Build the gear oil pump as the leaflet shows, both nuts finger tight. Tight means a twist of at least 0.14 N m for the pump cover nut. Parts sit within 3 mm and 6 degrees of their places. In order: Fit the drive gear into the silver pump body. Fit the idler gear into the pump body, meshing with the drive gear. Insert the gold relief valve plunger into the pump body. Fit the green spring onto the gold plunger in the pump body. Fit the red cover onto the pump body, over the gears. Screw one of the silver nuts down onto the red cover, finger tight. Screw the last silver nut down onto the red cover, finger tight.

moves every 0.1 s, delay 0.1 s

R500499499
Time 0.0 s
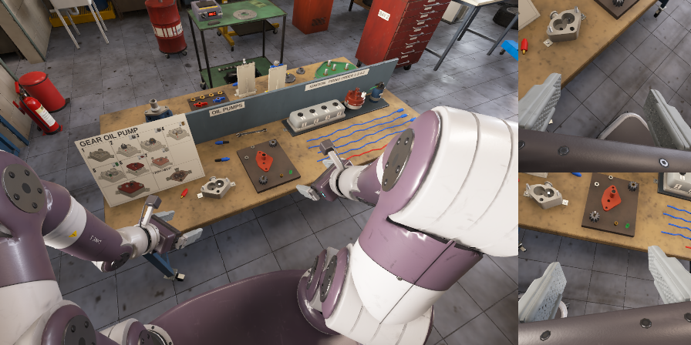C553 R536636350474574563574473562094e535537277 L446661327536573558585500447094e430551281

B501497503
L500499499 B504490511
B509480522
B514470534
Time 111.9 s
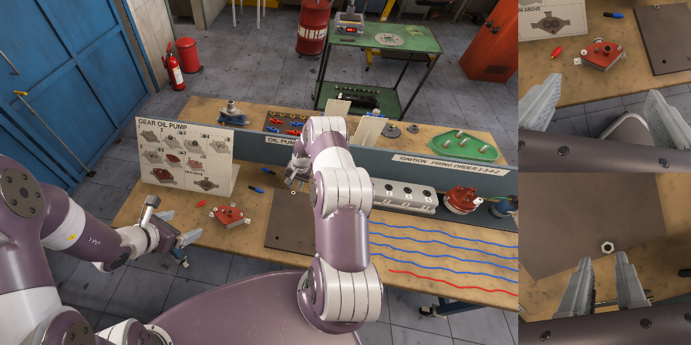C553 R537711391500600500408500539025e536597350 L446660326536573558585500447094e431550278

hold
hold
R499499499
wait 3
R498509500501499500512
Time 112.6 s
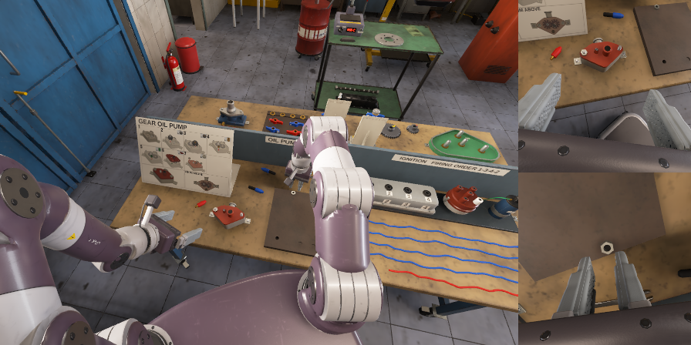C553 R536711391500600500408500540025e536597349 L446660326536573558585500447094e431550278

R497519501
R498525501
R499524500
R500520499
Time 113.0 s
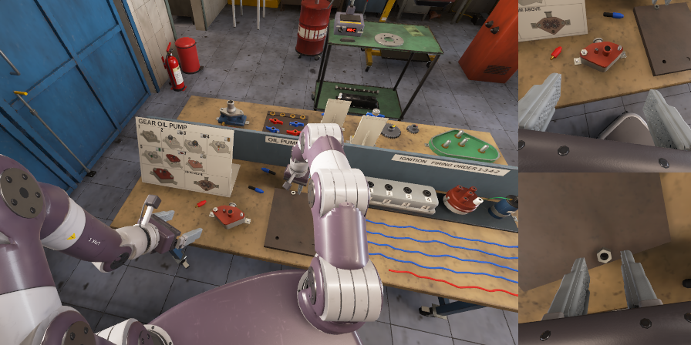C553 R536720391500600500408500539037e535605351 L446660326536573558585500447094e431550278

R500514499
R500507499
hold
hold
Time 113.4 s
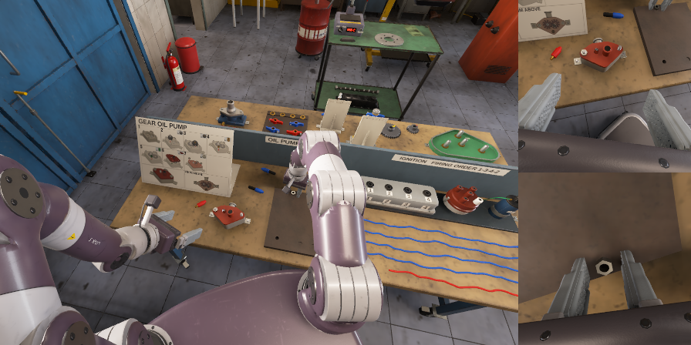C553 R536724391500600501408500539037e535609351 L446660326536573558585500447094e431550278

hold
R500499499500500500472
hold
hold
hold
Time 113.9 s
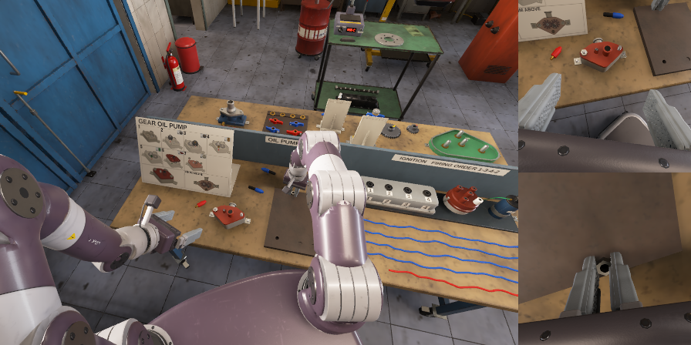C553 R536724391500600501408500539016e535609351 L446660326536573558585500447094e431550278

R500492499500499500500
R500481499500497500500
R498472498500486500500
R494470496500469500500
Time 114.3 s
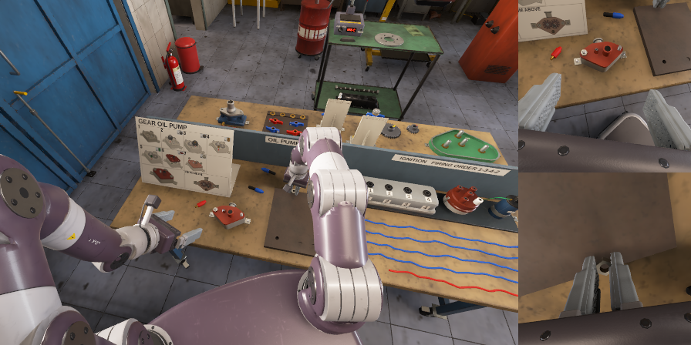C553 R536720391500600501406500535016e535606351 L446660326536573557585500447094e431550278

R488474492500457499500
R483480488500453499500
R478487486500453499500
R475493484499453500500
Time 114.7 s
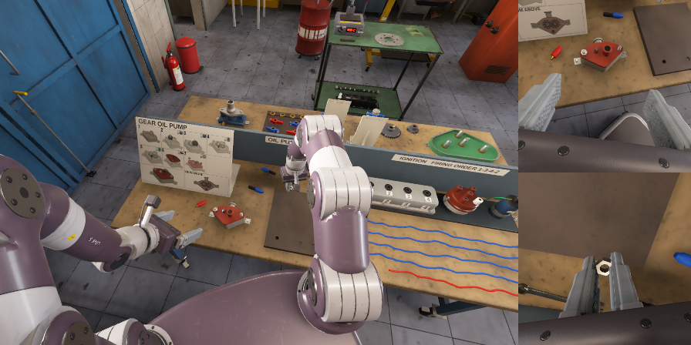C553 R530710388500600502403500475016e532595349 L446660326536573558585500447094e431550279

R474497484499452500500
R474498484500452500500
R474499483500453500500
R474499483500453500500
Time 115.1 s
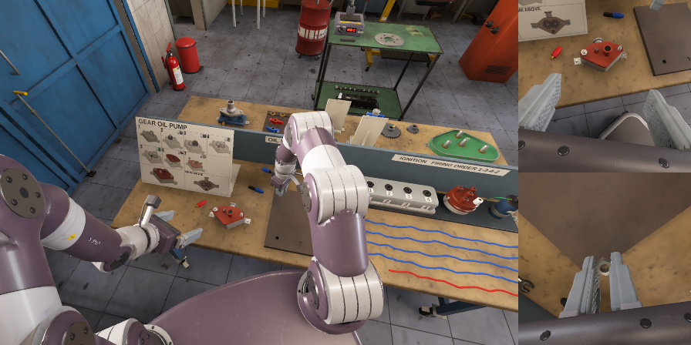C553 R518709381499600501448500414016e524591346 L446660326536573558585500447094e431550278

R474498484500453500500e482494498 Le500500499
R474499483500452500500
R474499483500452500500
R474499484500453500500
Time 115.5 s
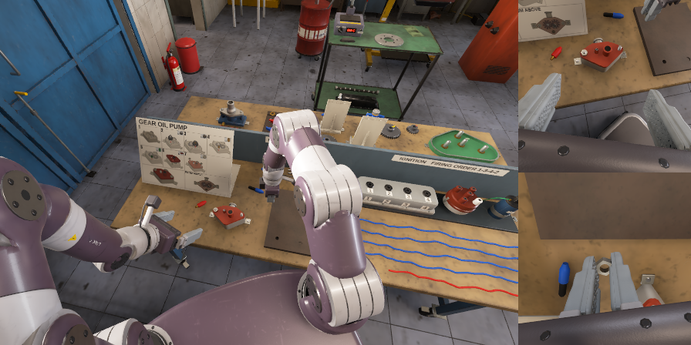C553 R507709375499600500515500401016e516589344 L446661326536573558585500447094e431551278

R475498484500453500500
R475499483500452500500
R474499484500453500500
R474499484500453500500
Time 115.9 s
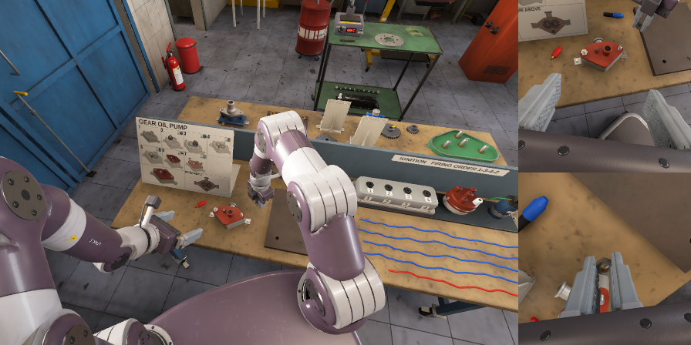C553 R498709369499600499568500427016e510588342 L446661326536573558585500447094e431551278

R475498484500453500500
R475499483500452500500
R476499484499455500500
R479499486499461500500
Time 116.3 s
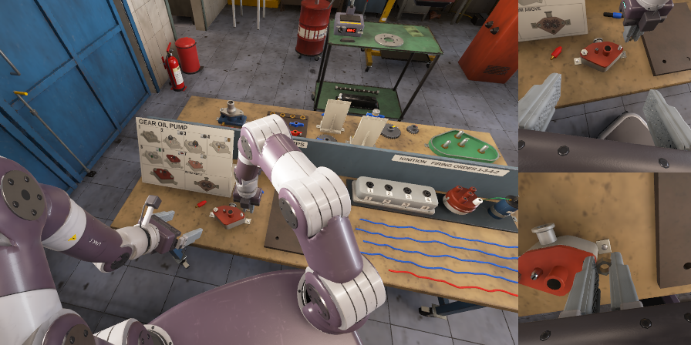C553 R486709362501600499600499494016e500588337 L446661326536573558585500447094e431551278

R485499491500473500500
R493501495500487500500
R499502498
R501502500500500501500
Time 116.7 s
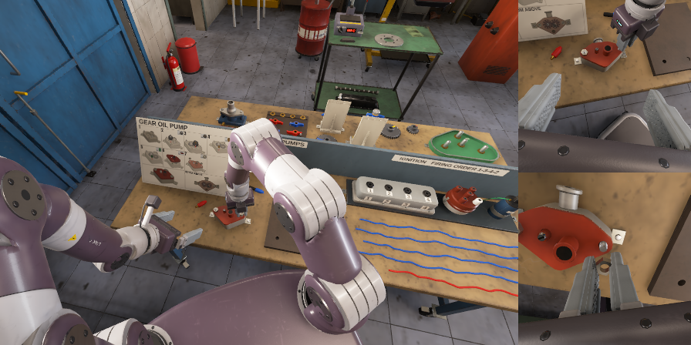C553 R482709359501600498598499519016e497588335 L446661327536573558585500447094e431551278

R501501500
R501501499
R501500499
hold
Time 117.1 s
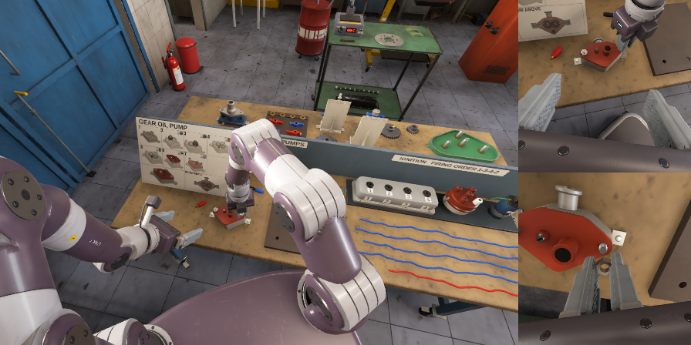C553 R482710359500600498598500519016e497589336 L446661326536573558585500447094e431551278

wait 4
R501499500
hold
hold
hold
R501500500
R500502501
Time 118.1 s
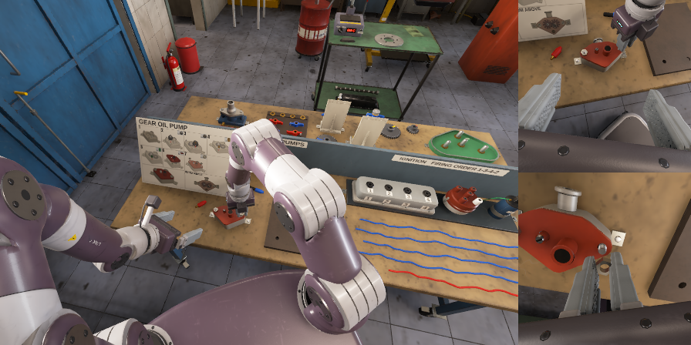C553 R482710360500600498598500519016e498589336 L446661326536573558585500447094e431551278

R499503502
R499503503
R500504503
R500504503
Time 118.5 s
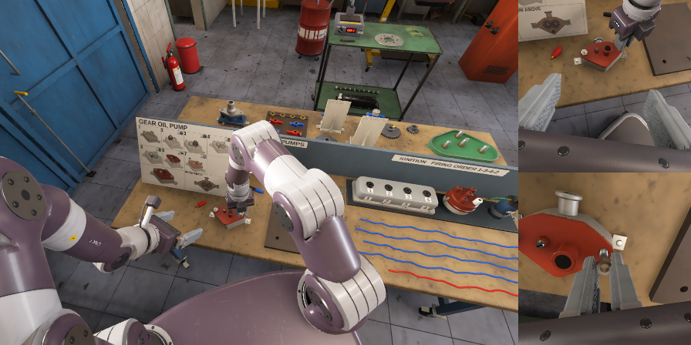C553 R482712361500600498598500519016e497590336 L446661326536573558585500447094e431551278

R500504502
R500504500
R501505499
R501505499
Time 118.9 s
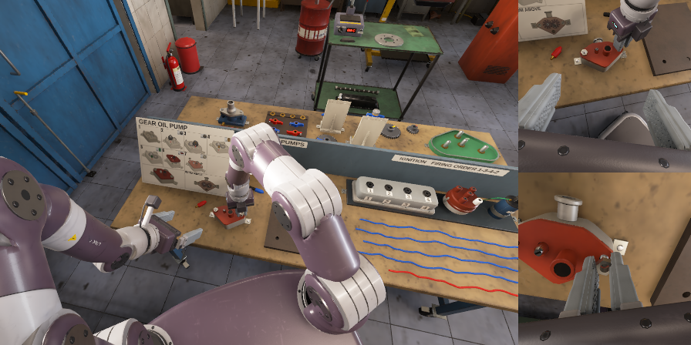C553 R482714362500600498598500519016e497593337 L446661326536573558585500447094e431551278

R501505499
R500504499
hold
hold
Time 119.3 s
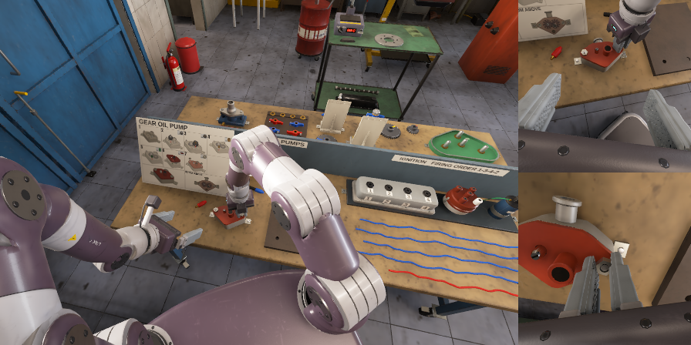C553 R482716362500600498598500519016e497595338 L446661326536573558585500447094e431551278

hold
hold
R501501499501522500500
R501501499501545499500
R501501499500556499500
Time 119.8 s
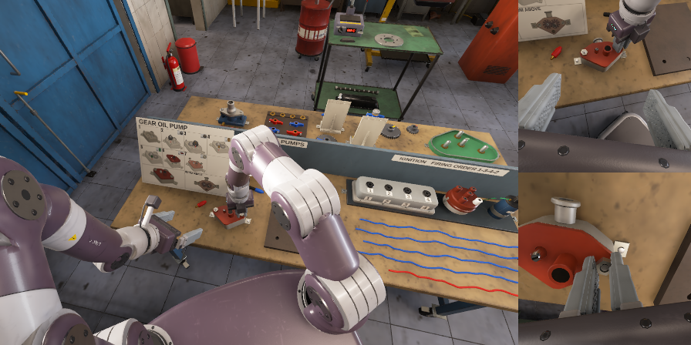C553 R482716362500600499600500508016e497595338 L446661327536573558585500447094e431551279

R502501499500557500500
R502501498500558500500
R502501498500558500500
R501501498500557500500
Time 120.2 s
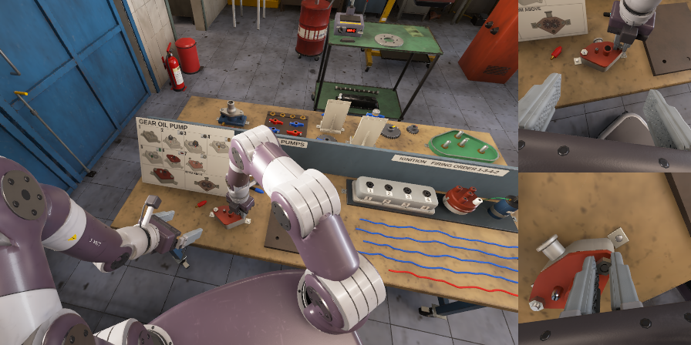C553 R482716362500600499567499426016e497595338 L446661327536573558585500447094e431551279

R501501498500557500500
R501501498500557500500
R501501498499557500500
R501501498499557500500
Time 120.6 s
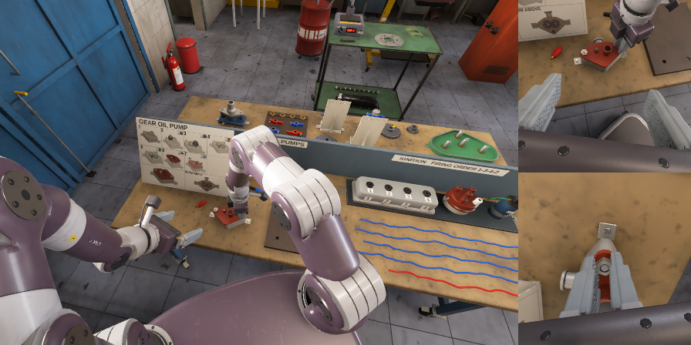C553 R482716362500600499493499400016e497595337 L446661327536573558585500447094e431551278

R501501498500557500500
R501501498500557500500
R501501498500558500500
R501501498500558500500
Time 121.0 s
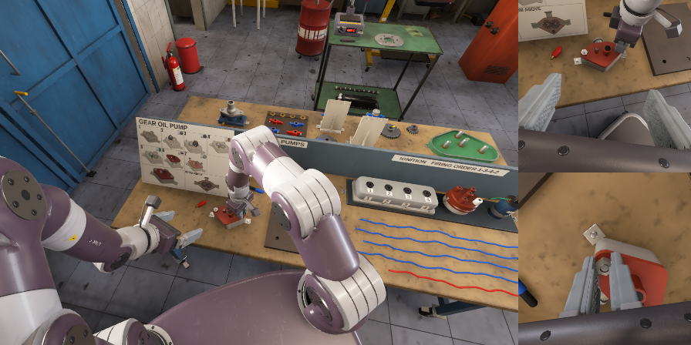C553 R482716362500600499429500429016e497595337 L446661327536573558585500447094e431551278

R501501498499557500500
R501501498499557500500
R501501498500557500500
R501501498500557500500
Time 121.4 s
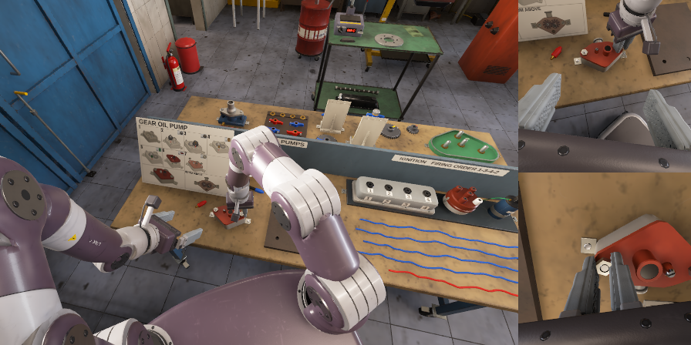C553 R482716362500600499400500504016e497595337 L446661326536573558585500447094e431551278

R501501498500558500500
R501501498500558500500
R501501498500557500500
R501501499500557500500
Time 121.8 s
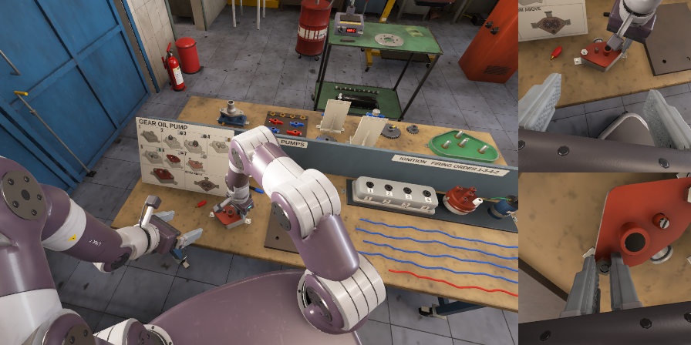C553 R482716362500600499435501576016e497595337 L446661326536573558585500447094e431551278

R501501499500557500500
R501501499500557500500
R501501499500557500500
R501501499500557500500
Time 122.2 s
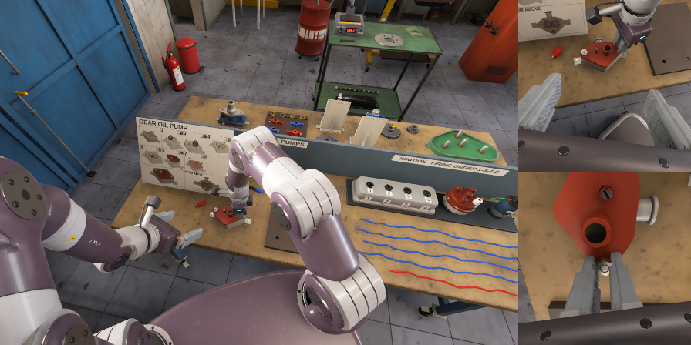C553 R482716362500600499510501599016e497595337 L446661327536573558585500447094e431551278

R501501499500554500500
R501501499500535500500
hold
R501501499500503500500
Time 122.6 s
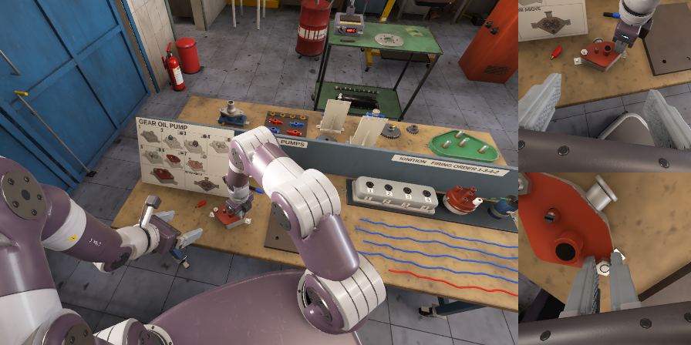C553 R482716362500600499572500569016e497595337 L446661327536573558585500447094e431551279

hold
hold
R501499499
hold
hold
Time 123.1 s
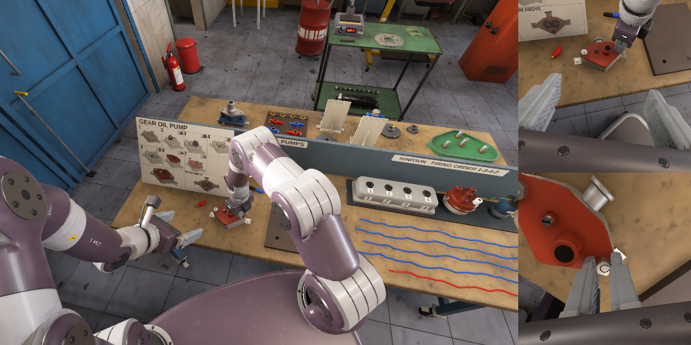C553 R482716362500600499573500568016e497595337 L446661327536573558585500447094e431551278

hold
R501500499500494500510
R501501499500487500509
R501500499500474500500
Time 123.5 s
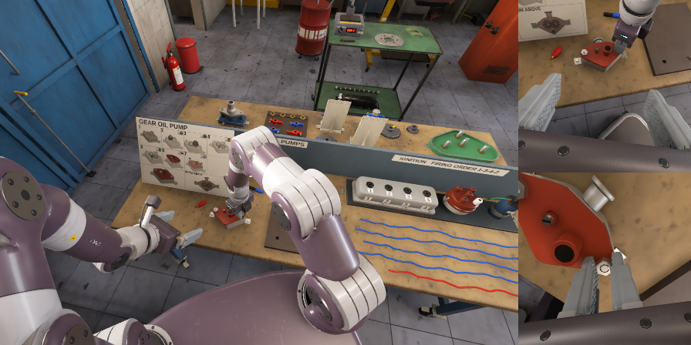C553 R482716362501600499571500571027e497595337 L446661326536573558585500447094e431551278

R500500499500463500500
R500499499500453500500
R501499499500447500500
R501499499500445500500
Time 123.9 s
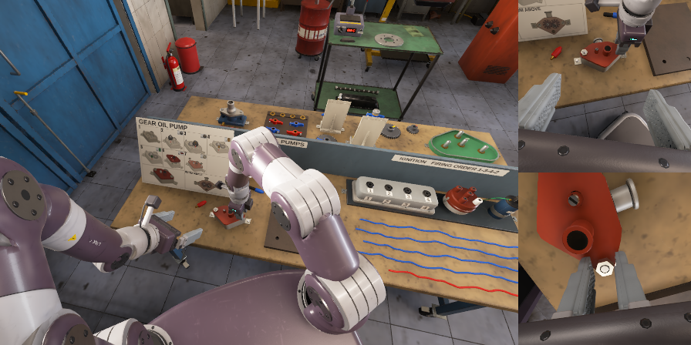C553 R482716362501600499529501596025e497595337 L446661326536573558585500447094e431551278

R501499499499445500500
R500499499499444500500
R500499499500444501500
R501500499500444501500
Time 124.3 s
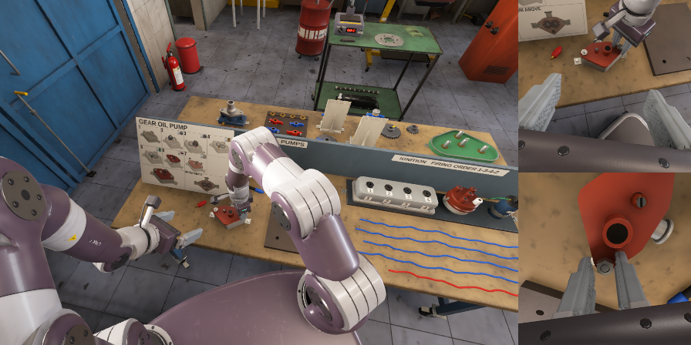C553 R482716362501600499443502582025e497595337 L446661326536573558585500447094e431551278

R501499499500445500500
R501499499500445500500
R500499500500445500500
R501499500500444500500
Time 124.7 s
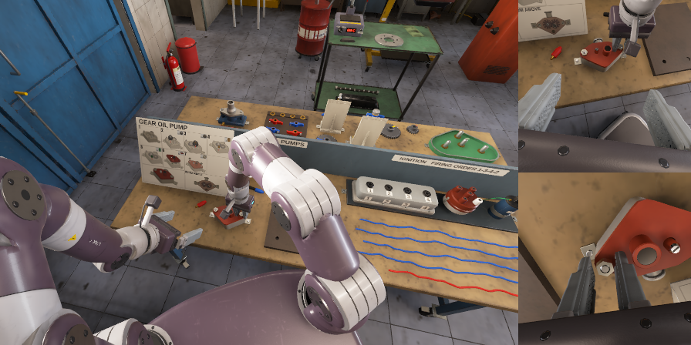C553 R482716362501600499403501526025e497595337 L446661326536573558585500447094e431551278

R500499499500445500500
R501499499500445500500
R501499499500445500500
R501499499500444500500
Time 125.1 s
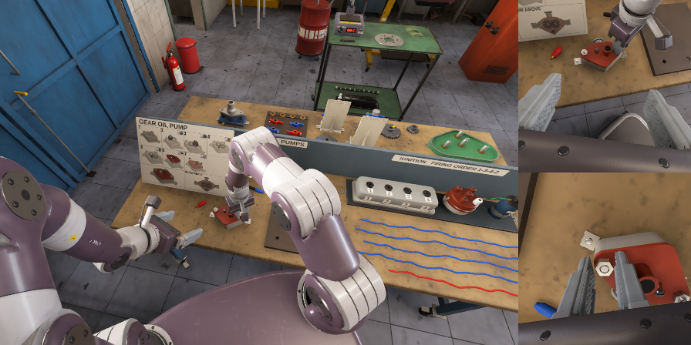C553 R482716362501600499420500440025e497595337 L446661326536573558585500447094e431551278

R500499499500444500500
R500499499500444500500
R500499499500445500500
R501500499500445500500
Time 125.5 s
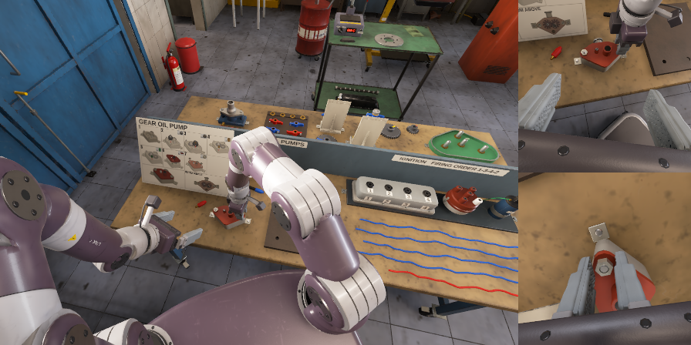C553 R482716362501600499488499401025e497595337 L446661326536573558585500447094e431551278

R501500500500445500500
R501499500500444500500
R501499499500444500500
R501499499500445500500
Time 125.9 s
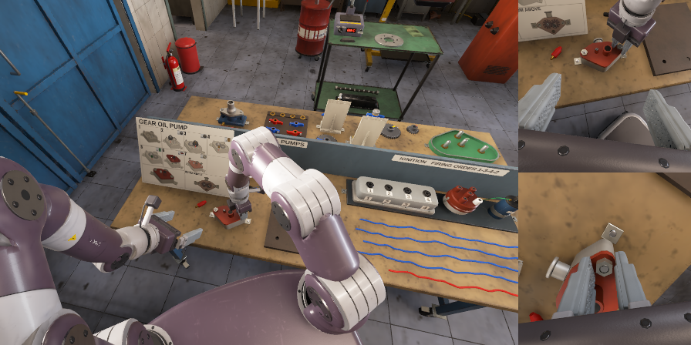C553 R482716362501600499555499416025e497595337 L446661326536573558585500447094e431551278

R500499499500449500500
R500499499500467500500
hold
hold
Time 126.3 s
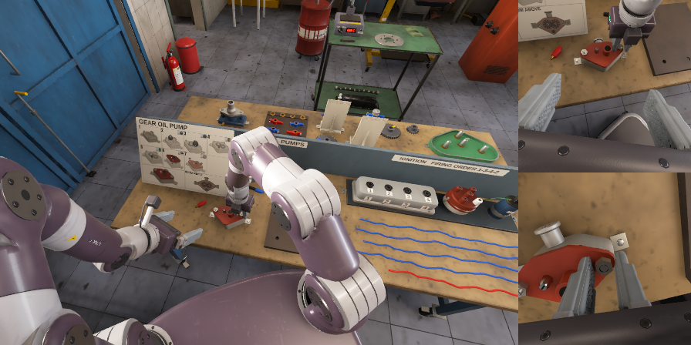C553 R482716362501600499595499469025e497595337 L446661326536573558585500447094e431551278

hold
R501499499500506500484
R501499499500513500500
R501499500500526500500
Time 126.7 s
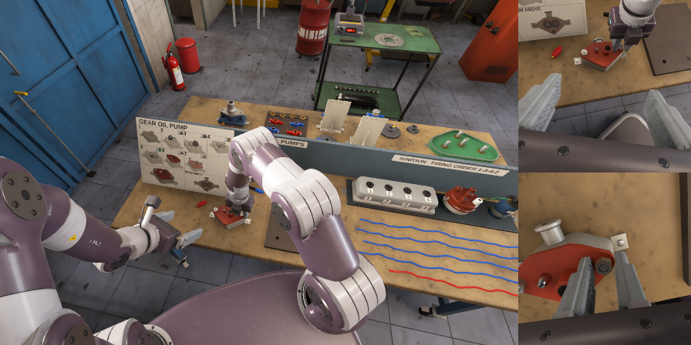C553 R482716362501600499594499466017e497595337 L446661326536573558585500447094e431551278

R501499499500538500500
R501499499500547500500
R501499499500552500500
R501499499500555500500
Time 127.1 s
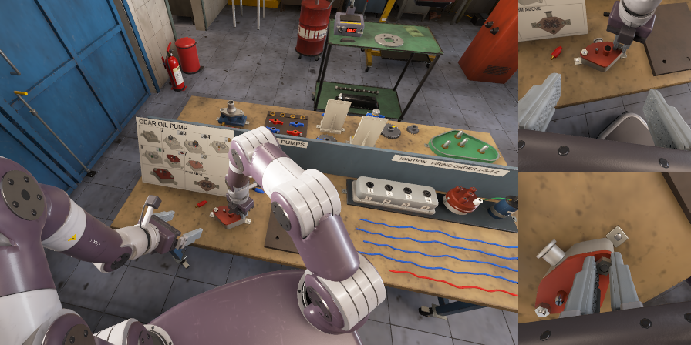C553 R482716362501600499568499427016e497595337 L446661326536573558585500447094e431551278

R501499499500555500500
R502499499500555500500
R502499499500555500500
R502499498500556500500
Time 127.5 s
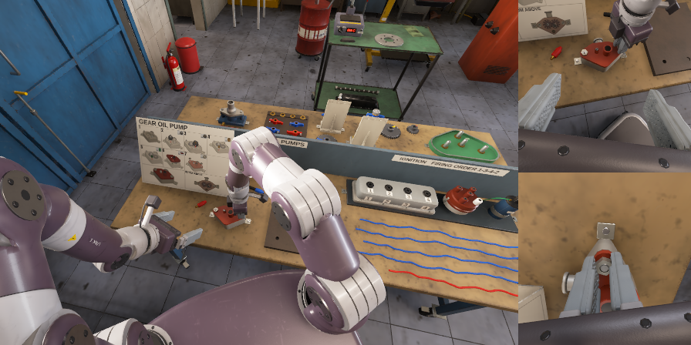C553 R482716362500600499496499400016e497595337 L446661326536573558585500447094e431551278

R502499498500555500500
R502499498500555500500
R502499498500555499500
R501499498499555499500
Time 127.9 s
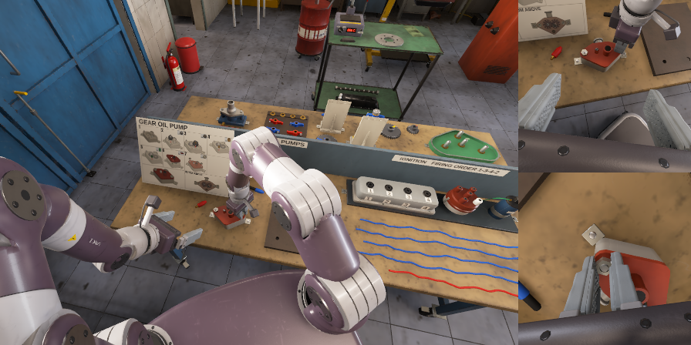C553 R482716362500600499426500433016e497595337 L446661326536573558585500447094e431551278

R501499498499555500500
R501499498500555500500
R501499498500555500500
R501499498500555500500
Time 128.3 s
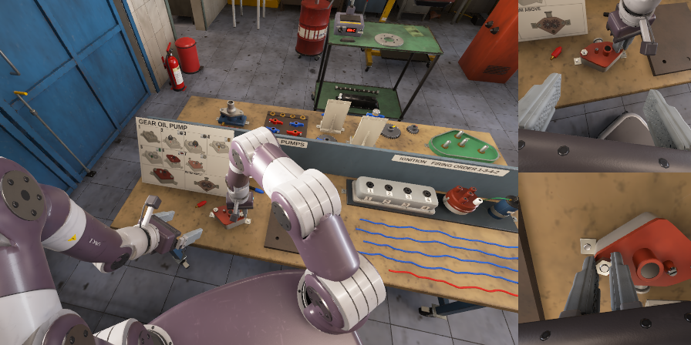C553 R482716362501600499400501507016e497595337 L446661326536573558585500447094e431551278

R501499498500555500500
R501499498500555500500
R501499498500555500500
R501499498500555500500
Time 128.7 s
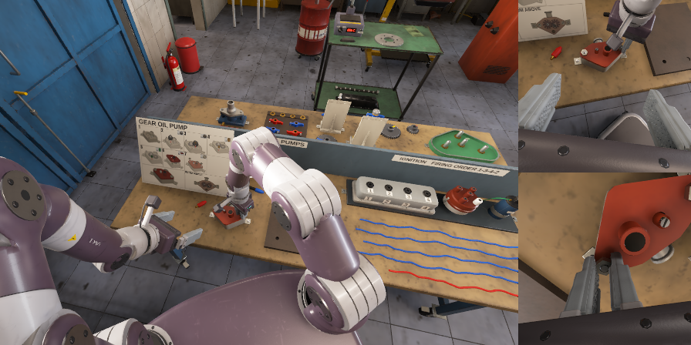C553 R482716362500600499435501576016e497595337 L446661326536573558585500447094e431551278

R501499498500556500500
R501499498500555500500
R501499498500555499500
R501499499500555499500
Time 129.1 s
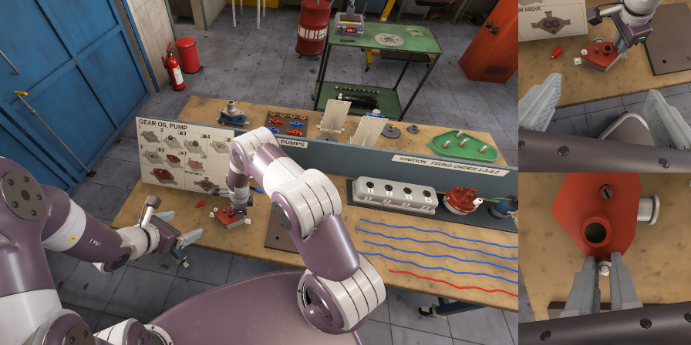C553 R482716362500600499509501600016e497595337 L446661326536573558585500447094e431551278

R501499499500551500500
R501499499500533500500
R501499499500513500500
hold
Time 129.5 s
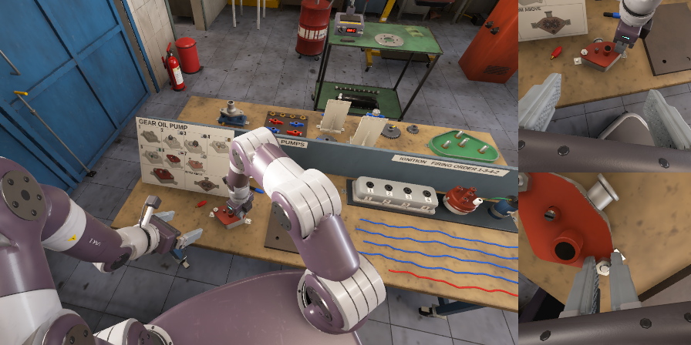C553 R482716362500600499570501571016e497596337 L446661326536573558585500447094e431551278

hold
R501499499500494500510
R501499499500486500509
R501499499500474500500
